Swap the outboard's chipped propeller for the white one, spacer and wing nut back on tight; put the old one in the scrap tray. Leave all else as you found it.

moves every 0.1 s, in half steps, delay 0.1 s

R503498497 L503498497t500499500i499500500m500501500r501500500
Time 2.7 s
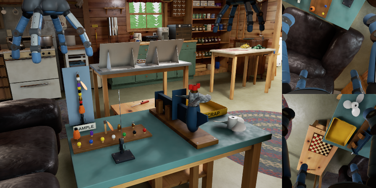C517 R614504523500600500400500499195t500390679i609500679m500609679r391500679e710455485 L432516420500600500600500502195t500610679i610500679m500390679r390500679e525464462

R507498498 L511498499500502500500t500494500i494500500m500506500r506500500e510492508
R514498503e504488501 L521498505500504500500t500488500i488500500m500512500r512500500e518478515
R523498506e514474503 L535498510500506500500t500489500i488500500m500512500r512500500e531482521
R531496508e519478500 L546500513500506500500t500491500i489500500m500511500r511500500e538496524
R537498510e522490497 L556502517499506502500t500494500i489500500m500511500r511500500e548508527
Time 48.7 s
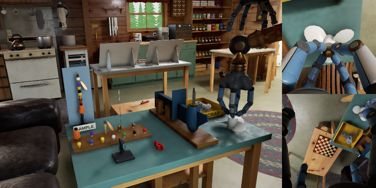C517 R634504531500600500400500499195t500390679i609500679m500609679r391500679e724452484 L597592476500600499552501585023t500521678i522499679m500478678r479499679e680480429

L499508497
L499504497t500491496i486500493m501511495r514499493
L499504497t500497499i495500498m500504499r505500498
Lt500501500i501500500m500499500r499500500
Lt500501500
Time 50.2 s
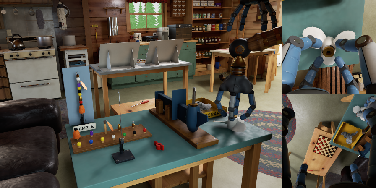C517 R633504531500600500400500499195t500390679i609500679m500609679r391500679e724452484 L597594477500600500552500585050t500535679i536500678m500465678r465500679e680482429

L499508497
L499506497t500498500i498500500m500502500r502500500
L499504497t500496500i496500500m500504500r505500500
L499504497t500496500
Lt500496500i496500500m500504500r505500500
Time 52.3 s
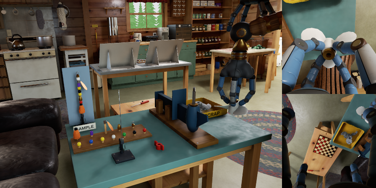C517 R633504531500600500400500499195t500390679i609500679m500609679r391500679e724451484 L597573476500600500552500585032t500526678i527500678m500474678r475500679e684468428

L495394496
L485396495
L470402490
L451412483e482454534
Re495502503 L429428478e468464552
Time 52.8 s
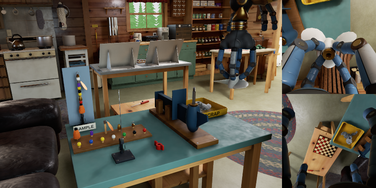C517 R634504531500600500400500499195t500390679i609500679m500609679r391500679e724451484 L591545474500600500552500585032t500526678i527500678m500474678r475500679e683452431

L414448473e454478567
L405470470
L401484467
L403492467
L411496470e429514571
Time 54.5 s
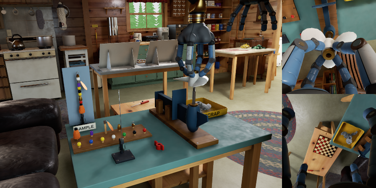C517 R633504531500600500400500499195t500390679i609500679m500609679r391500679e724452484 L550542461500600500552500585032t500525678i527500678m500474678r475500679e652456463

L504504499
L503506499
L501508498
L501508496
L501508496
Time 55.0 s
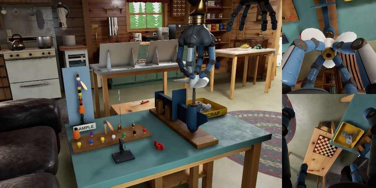C517 R633504531500600500400500499195t500390679i609500679m500609679r391500679e724452484 L550545461500600500552500585032t500525678i527500678m500474678r475500679e653457463

L499508497
L499508497
hold
L501498498
hold
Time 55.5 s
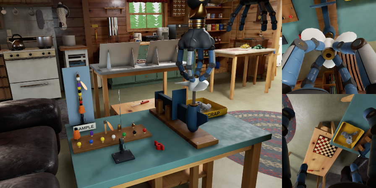C517 R633504531500600500400500499195t500390679i609500679m500609679r391500679e724452484 L550547461500600500552500585032t500525678i527500678m500474678r475500679e652459463

hold
hold
L501506498
L501516498
L499524497r521497489
L499530497
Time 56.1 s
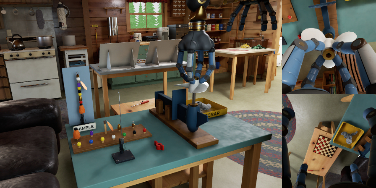C517 R633504531500600500400500499195t500390679i609500679m500609679r391500679e724452484 L550550461500600500552500585032t500525678i527499678m500474678r475500679e652461463

L499532497
L501532498
L501524498e496512501
L499516496e497506501
L499514496
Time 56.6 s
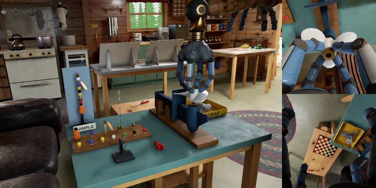C517 R633504531500600500400500499195t500390679i609500679m500609679r391500679e724451484 L550559461500600500552500585032t500525678i527499678m500474678r475500679e651466463

L501512498
L501508498
L501506498t500489495i484499492m500515492r516497492
L499504497t500496499i495500498m500505498r506499498
Lt500501500i501500500m500499500r499500500
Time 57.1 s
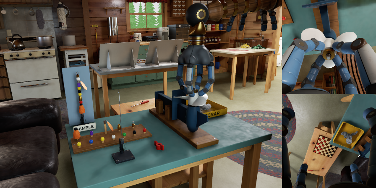C517 R633504531500600500400500499195t500390679i609500679m500609679r391500679e724451484 L550562461500600500552500585033t500525678i527499678m500473678r474499679e651468462

Lt500502500i501500500m500499500r499500500
L501500498t500502499i502500499m500499499r498500499
Lt500502499i502500499m500498499r498500499
Lt500505500i506500500m500495500r493500500
Lt500506500i506501500m500493500r492500500
Lt500505501i504501501m500495501
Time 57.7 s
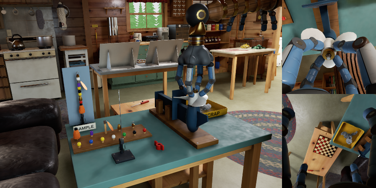C517 R633504531500600500400500499195t500390679i609500679m500609679r391500679e724451484 L550562461500600500552500585042t500531678i532499678m500469678r469499679e651468462

L499496497t500498501i498501501m500502501r503501500
L499488497500496500500
L501478498500492500500i495500500m500505500
L501460498500490500500t500496499i494500498m500506498r505500498
L496448494500492500500t500499500i498500500m500501500r501500500
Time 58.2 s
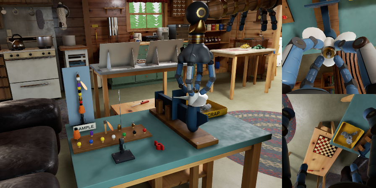C517 R633504531500600500400500499195t500390679i609500679m500609679r391500679e724451484 L550558461500600500549500587041t500530679i531500679m500469679r470500679e652464463

L479446482500492500500
L457452471500490500500t500501500
L436472459500490500500t500501500e429494541
L422492450500492500500e410506548
L415506446500492500500e402516547
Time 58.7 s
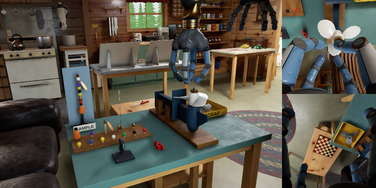C517 R633504531500600500400500499195t500390679i609500679m500609679r391500679e725452484 L539547454500600500541500591040t500529679i530500679m500470679r471500679e637460471

L417514445500492500500e400526540
L424530449500490500500
L431546454500490500500
L445564462499492502500
L461578472499492502500
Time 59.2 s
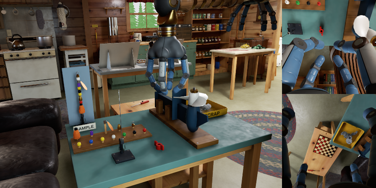C517 R633504531500600500400500499195t500390679i609500679m500609679r391500679e725452484 L518556441501600500533500594040t500530679i530500679m500470679r471500679e611471479

L477588482499492502500
L489590488501490503500e482546492
L499584496501490503500
L503572499501492503500
L503560499499492502500
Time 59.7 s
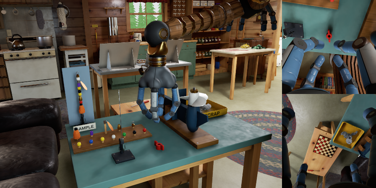C517 R633504531500600500400500499195t500390679i609500679m500609679r391500679e724452484 L513580437501600500525500597040t500530679i530500679m500470679r471500679e604484477

L503548497499492502500
L503536499502492501500
L503526499502492501500
L503514499
hold
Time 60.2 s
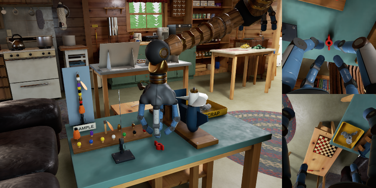C517 R633504531500600500400500499195t500390679i609500679m500609679r391500679e724452484 L513592437500600500517500599040t500530679i530500679m500470679r471500679e603488476

hold
hold
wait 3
L503496497
hold
hold
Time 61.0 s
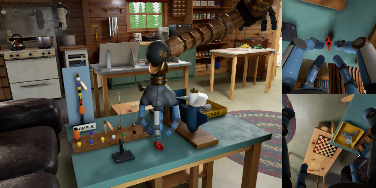C517 R633504531500600500400500499195t500390679i609500679m500609679r391500679e724452484 L513591437500600500517500599040t500530679i530500679m500470679r471500679e604488476

hold
L501512498500498500500t500499500i499500500m500501500
L500526500
L501532498
L503532499
L501530498
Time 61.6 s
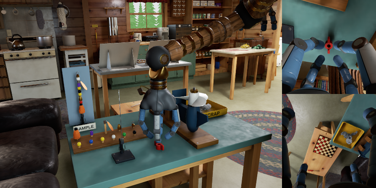C517 R633504531500600500400500499195t500390679i609500679m500609679r391500679e724452484 L513597437500600500516500599038t500529679i529500679m500471679r471500679e603492474

L501528498
L503522499
L503516499
L501510498
L501506498t500497500i497500500m500503500r503500500
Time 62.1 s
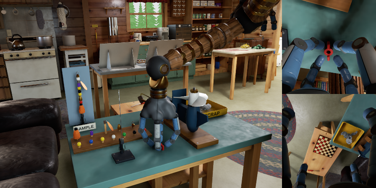C517 R633504531500600500400500499195t500390679i609500679m500609679r391500679e724452484 L513604437500600500516500599038t500529679i529500679m500471679r471500679e602495473

L501504498500498500500t500495500i494500500m500505500r505500500
Lt500495500m500505500
Lt500495500i494500500m500506500r505500500
Lt500495500i494500500m500506500r505500500
Lt500495500i494500500m500506500r505500500
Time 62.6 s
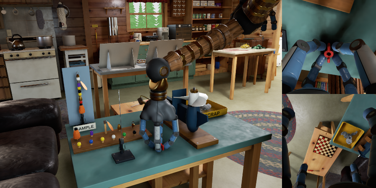C517 R633504531500600500400500499195t500390679i609500679m500609679r391500679e724452484 L513605437500600500516500599026t500522679i522500679m500477679r476500679e602496473

Lt500495500i494500500m500506500r505500500
Lt500499500i498500499m500501499r505500500
Lt500496498i493500496m500507496r506500497
Lt500489494i483500490m500517490r515500491
Lt500484490i475500485m500525485r523500485
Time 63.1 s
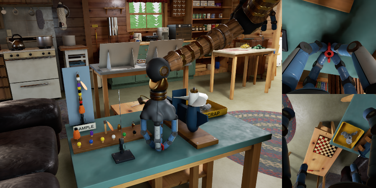C517 R633504531500600500400500499195t500390679i609500679m500609679r391500679e724452484 L513605437500600500516500599019t500519679i519500679m500480679r480500679e602496473

Lt500487492i480500488m500520489r518500489
L503488497t500488493
L503476497i481500489r517500490
L501462498e503476510
L500446500e504468512
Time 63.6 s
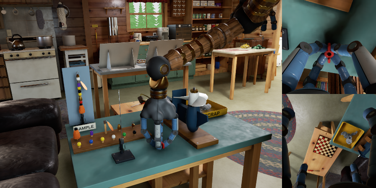C517 R633504531500600500400500499195t500390679i609500679m500609679r391500679e724452484 L513602437500600500516500599017t500518678i518500679m500481679r481500678e603493474

L502428501e508460513
L503416499t500487493i480500488m500520488r519500489e509452516
L501406498t500485492i477500487m500523487r521500488e508448515
L503402499t500484491i475500485m500525485r524500486e510446514
L506402500t500483490i474500484m500526484r525500485e513442513
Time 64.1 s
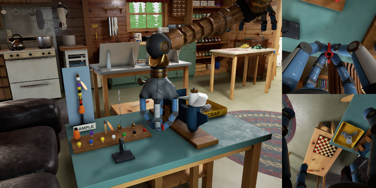C517 R633504531500600500400500499195t500390679i609500679m500609679r391500679e724452484 L513580437500600500516500599017t500518678i518500679m500481679r481500678e605480478

L511404504e520440511
L521406511m501526484e534442505
L533412520e551440500
L551424530e570440492
L566440537e584446482
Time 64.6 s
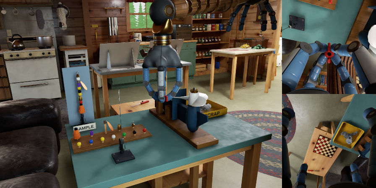C517 R633504531500600500400500499195t500390679i609500679m500609679r391500679e724452484 L519555441500600500515500599017t500518678i518500679m500482679r481500678e616463479

L574456544
L579472548
L577486547
L572494543
L563500538t500488493i481500489m500519490r518499490e567482464
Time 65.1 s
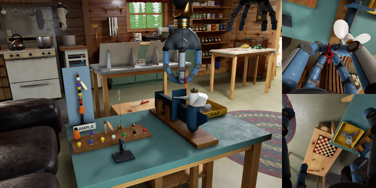C517 R633504531500600500400500499195t500390679i609500679m500609679r391500679e724452484 L539546454500600500515500599017t500518678i518500679m500482679r481500678e642454469

L552506532t500487492i480500488m500520489r518499489e557484469
L537516521t500488493i481500489m501518490r517499490
L521522511m501519489
L509520505
L502516501
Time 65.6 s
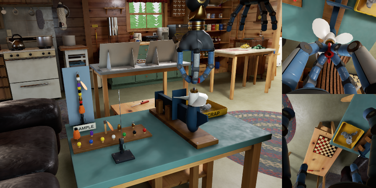C517 R633504531500600500400500499195t500390679i609500679m500609679r391500679e724452484 L550550461500600499516501599017t500518678i518500679m500481679r481500678e651454464

L499508497
hold
hold
hold
L499500497
L499504497
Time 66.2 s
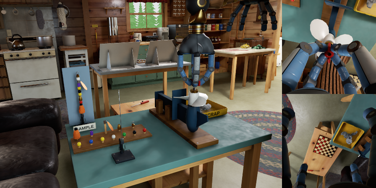C517 R633504531500600500400500499195t500390679i609500679m500609679r391500679e724452484 L550551461500600500516500599017t500518678i518500679m500481679r481500678e650455464

L499506497
L501506498
L501506498
L501506498
L501506498
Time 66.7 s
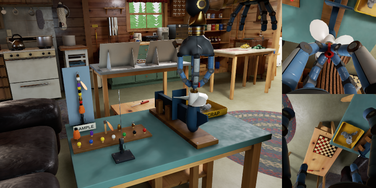C517 R633504531500600500400500499195t500390679i609500679m500609679r391500679e724452484 L550553461500600500516500599017t500518678i518500679m500481679r481500678e650456464

L501506498t500487493i480499488m500520488r519501489
L501504498t500485492i477499486m500523487r521501488
L501506498t500484491i475499484m500525485r523501486
L501508498t500483490i474499484m500526484r525500485
L501498498
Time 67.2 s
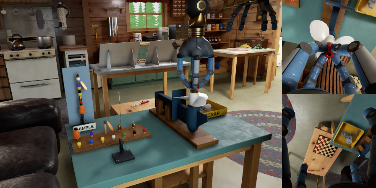C517 R633504531500600500400500499195t500390679i609500679m500609679r391500679e724452484 L550554461500600500516500599017t500518678i518500679m500482679r481500678e650457464

hold
hold
hold
hold
hold
L503502499
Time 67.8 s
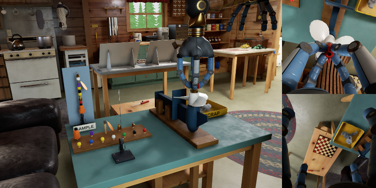C517 R633504531500600500400500499195t500390679i609500679m500609679r391500679e724452484 L550554461500600500516500599017t500518678i518500679m500481679r481500678e650457464

L503502499500504500500
L501502498500524500500
L501502498500546500500
L501502498500570500500
L501502496500588500500
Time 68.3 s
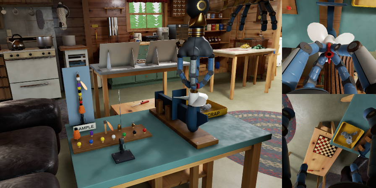C517 R633504531500600500400500499195t500390679i609500679m500609679r391500679e724452484 L550554461500600500547500588017t500518678i518500679m500481679r481501678e652462463

L501504496500594500500e508538490
L501504498501594498500
L501502498501584498500
L501502496500568500500t500487493i480500488m501520489r519500489
L501500496500540500500t500496498i493500497m500507497r507500497
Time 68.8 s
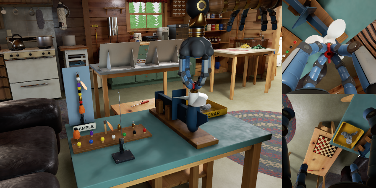C517 R633504531500600500400500499195t500390679i609500679m500609679r391500679e724452484 L550554461500600500596500527017t500518678i518500679m500481679r481501678e654472460

Lt500501500i501500500m500499500r499500500
L501498498t500501500i501500500r499500500
L501496498t500502499i502500499m500499499r499500499
L499496502t500502499i502500499m500499499r498500499
L499496504t500506500i507500499m500495499r495500499
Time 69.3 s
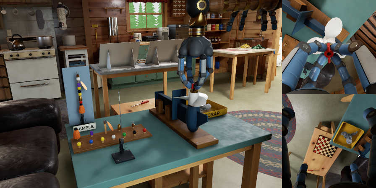C517 R633504531500600500400500499195t500390679i609500679m500609679r391500679e724452484 L550554462500600500598500521023t500521678i520499679m499478679r478500679e653472460

L498494506t500511501i512501501m501488500r488500500
L498494506t500516501i516501501m501484500r481500500
L498496506t500518500i518500500m500482500r480500500
L498496506t500516500i517500500m500484500r484500500
L498496506r492500500
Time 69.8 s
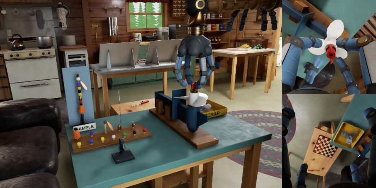C517 R633504531500600500400500499195t500390679i609500679m500609679r391500679e724452484 L550553464500600500598500521064t500542678i541500679m500459678r456500678e653471461

L499496504
L499496504
L498498506
L500500506
L500500506
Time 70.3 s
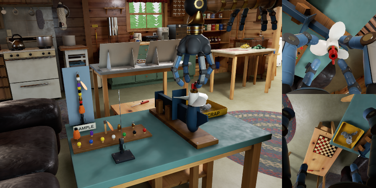C517 R633504531500600500400500499195t500390679i609500679m500609679r391500679e724452484 L549552466500600500598500521074t500547679i547500679m500453679r453500678e653471461

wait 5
L499500497
hold
hold
hold
L486498497500498500500e484496511
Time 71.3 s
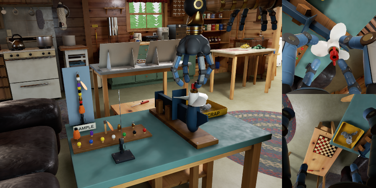C517 R633504531500600500400500499195t500390679i609500679m500609679r391500679e724452484 L549553466500600500598500521074t500547679i547500679m500453679r453500678e652471461

L473498499500494500500
L464500507500488500500
L459500520500486500500r500498501
L469500536500484500500
L485500545500484500500r503496500
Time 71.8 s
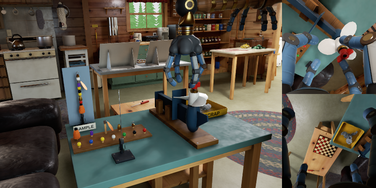C517 R633504531500600500400500499195t500390679i609500679m500609679r391500679e725452484 L540553471500600499595500533074t500547679i547500679m500453679r449501680e643470467

L509498543502484501500r505497499
L530498531502482501500r506499499
L543498510501482503500r507502499e539484479
L548498489502482501500r505504499
L539500465502482501500r500504500
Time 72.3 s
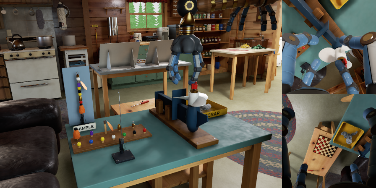C517 R633504531500600500400500499195t500390679i609500679m500609679r391500679e724452484 L547552477500600500588500547074t500547679i547500679m500453679r459494677e649466464

L522502448500482500500r496505501
L496502442500482500500r493506502
L472502444500482500500r492505502
L452502461500482500500r492502502
L443500483500482500500r493498501
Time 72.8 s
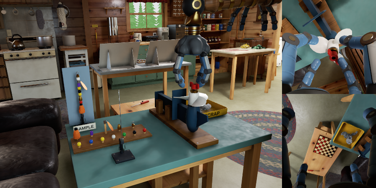C517 R634504531500600500400500499195t500390679i609500679m500609679r391500679e725452484 L544553465500600500578500562074t500547679i547500679m500453679r454506679e647468465

L445500507500482500500r495497501e445498532
L455500527500484500500
L478498539500484500500r503496500
L502498543502482501500r507496499
L526498536501482503500r509500498
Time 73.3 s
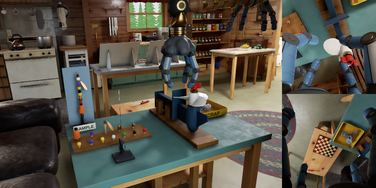C517 R633504531500600500400500499195t500390679i609500679m500609679r391500679e724452484 L535553471501600499567500575074t500547679i547500679m500453679r447495680e638466471

L545500522501482503500r507504498
L552500496502482501500r505504499
L549500474502482501500r500508501e542488476
L532502454502482501500r495506502e527490484
L512502441500482500500r493505502
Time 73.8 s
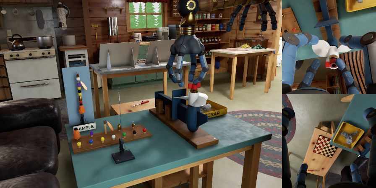C517 R633504531500600500400500499195t500390679i609500679m500609679r391500679e724452484 L546553470500600500553500585074t500547679i547500679m500453679r459501677e648463466

L484500442500482500500r492502502
L461500453500482500500r493499502
L450500473500482500500r494498502
L447500495500482500500r498497501
L454500518500484500500r501496500
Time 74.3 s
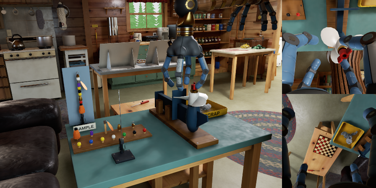C517 R633504531500600500400500499195t500390679i609500679m500609679r391500679e725452484 L536553460500600500537500593074t500547679i547500679m500453679r445504681e638464471

L469500536500484500500r506495499
L494498542500482500500r508498498
L519498542501482503500r508503498
L541500529501482503500r505504499e540484482
L554500510502482501500r502505500
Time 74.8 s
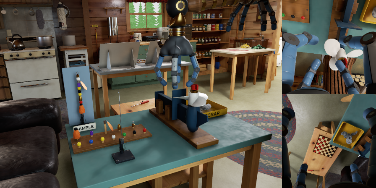C517 R633504531500600500400500499195t500390679i609500679m500609679r391500679e724452484 L536553469500600499522500598074t500547679i547500679m500453679r458495677e638461471

L553502482502482501500r497505501
L541500459499482502500r494505502
L521500444500482500500r493504502
L500500439500482500500r493501502
L473500449500482500500r493498502
